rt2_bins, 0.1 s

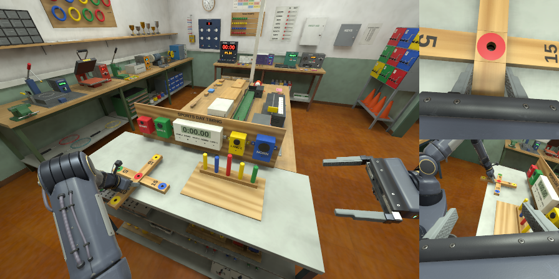R 344 -227 430, 14 93 -35, 95 -3 30, 110. L 538 533 29, 60 -14 -79, -22 -98 1, 50. Base. Camera 59 17 734, 80 15 -59, 18 -98 0

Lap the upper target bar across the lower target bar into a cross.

0 128 128 128 128 128 128 0 128 128 127 129 130 128 163 128 128 128
